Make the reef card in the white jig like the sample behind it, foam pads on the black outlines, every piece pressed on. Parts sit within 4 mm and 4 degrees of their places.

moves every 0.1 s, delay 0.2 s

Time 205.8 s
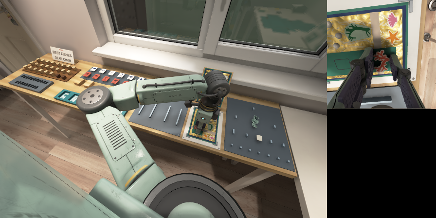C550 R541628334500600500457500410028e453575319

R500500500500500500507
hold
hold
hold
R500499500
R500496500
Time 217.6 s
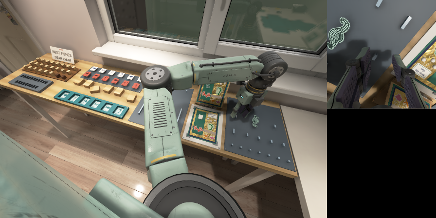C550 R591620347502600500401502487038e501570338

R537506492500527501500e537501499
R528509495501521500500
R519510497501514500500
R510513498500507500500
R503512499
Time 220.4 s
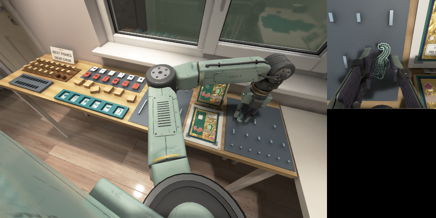C550 R583620346501600501405500532029e494569338

R443501507e447502483
R444503506e451503481
R450505505e456503480
R460509504
R472513503
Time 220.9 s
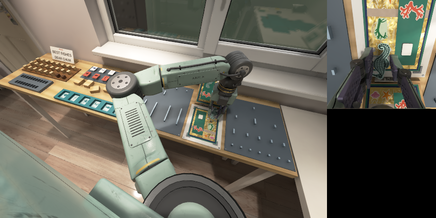C550 R557621349501600501405500532029e471571331

R483514502
R493513501
R498510501
R500507500
R500504500
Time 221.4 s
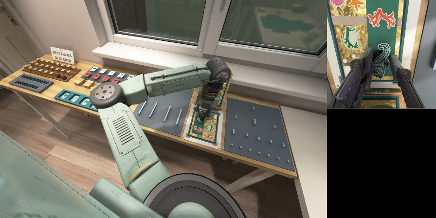C550 R546628350500600500405500532029e460576324

hold
hold
hold
R500500500500500500506
hold
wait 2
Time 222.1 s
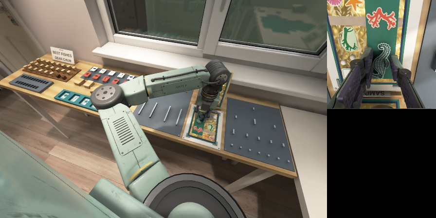C550 R546629350500600500405500532031e460577324

R500498500
R500495500
R500494500
R500496500
hold
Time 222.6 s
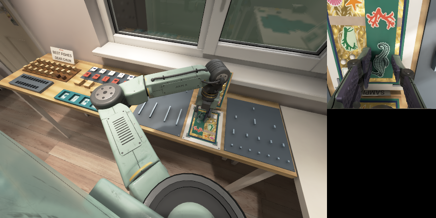C550 R546627350500600500405500532035e460576324

hold
R510500499498500495500
R518499498497501492500
R514501499498501494500
R506503500499500497500
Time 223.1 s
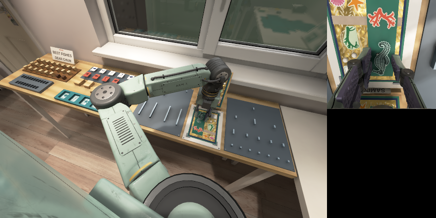C550 R548627350504600498405505532035e461578325

R500506500
R499506500
R500505500
hold
hold
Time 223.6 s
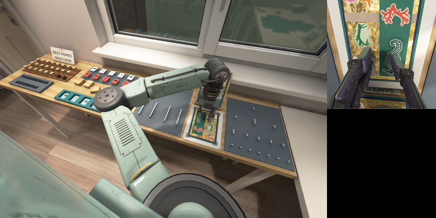C550 R551628350508600497406509533035e461580325

hold
hold
R500498500
R500492500e499493500
R500490500
R500490499500500500540
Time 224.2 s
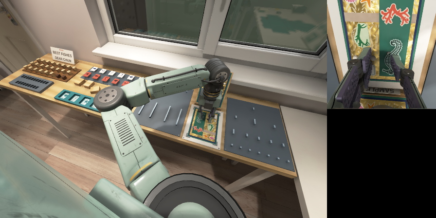C550 R551627350508600497406508533035e461580325

R500489499500500501540
R500487499501500501540
R500483499501500501540
R499482499500500502540
R499482499500500502540
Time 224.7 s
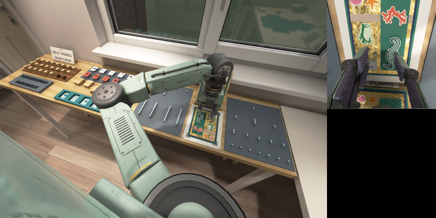C550 R551621349507600498406508533050e461576325

R500483499501500501533
R500483499501500501500e503486501
R499483499500500502500e504482501
R499483499500500502500e501478499
R500484499e501473497
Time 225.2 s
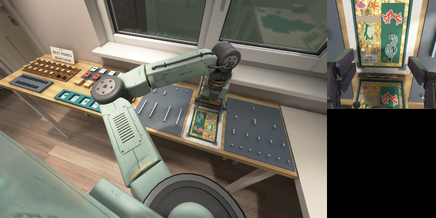C550 R550611349504600499406505533098e463568326

R500483500501500502500e502477498
R499482499e503484499
R499482499500500501500e502488499
R499484500500500501500e502489499
R500488500e503489499
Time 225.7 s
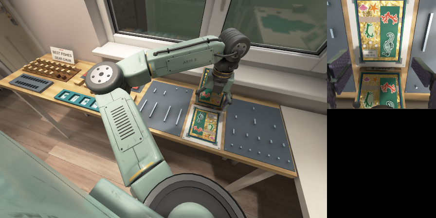C550 R550602348501600500406501533100e464557325

R500492499500500501500e502488498
Re501490498
R500499500
hold
hold
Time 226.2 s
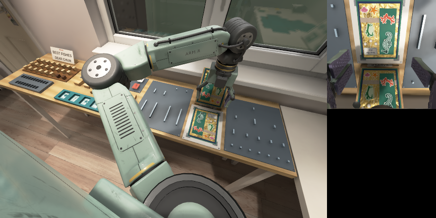C550 R550597348500600500406500533100e464553324

hold
hold
hold
hold
hold
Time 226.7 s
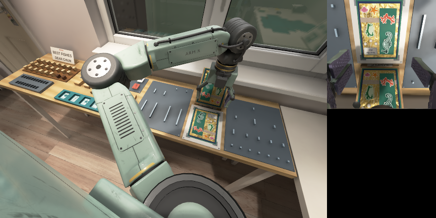C550 R550597348500600500406500533100e465553324

hold
hold
hold
hold
hold
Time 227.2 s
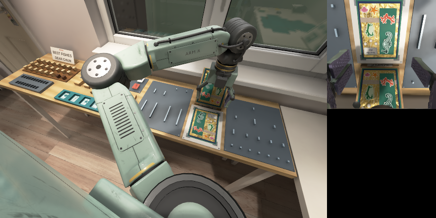C550 R550597348500600500406500533100e465553324

done
